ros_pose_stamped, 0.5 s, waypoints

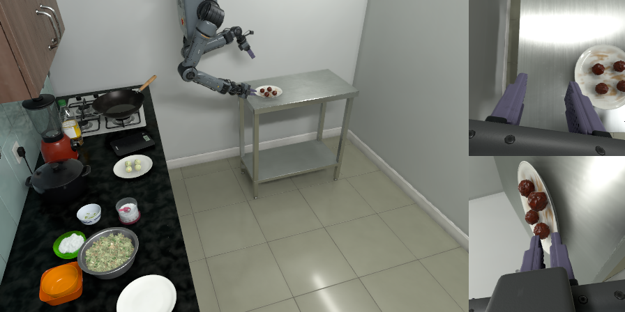R 345 -34 55, 84 34 -42, -39 -16 -91, 13. L 419 219 226, 54 -8 -84, -14 -99 0, 49. Base. Camera -372 -2094 1088, 21 78 -58, 96 -28 -3
right_pose: {position: {x: 0.3447, y: -0.0336, z: 0.0552}, orientation: {x: -0.700, y: 0.471, z: -0.300, w: 0.446}}
right_gripper: {position: 0.0130}
left_pose: {position: {x: 0.4190, y: 0.2185, z: 0.2257}, orientation: {x: 0.956, y: -0.066, z: 0.285, w: 0.020}}
left_gripper: {position: 0.0493}
base: {forward: 0.0000, left: 0.0000, turn_left: 0.000}

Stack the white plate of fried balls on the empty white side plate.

right_pose: {position: {x: 0.3871, y: -0.0183, z: 0.0207}, orientation: {x: -0.700, y: 0.470, z: -0.300, w: 0.446}}
right_gripper: {position: 0.0136}
left_pose: {position: {x: 0.4187, y: 0.2181, z: 0.2253}, orientation: {x: 0.956, y: -0.068, z: 0.284, w: 0.021}}
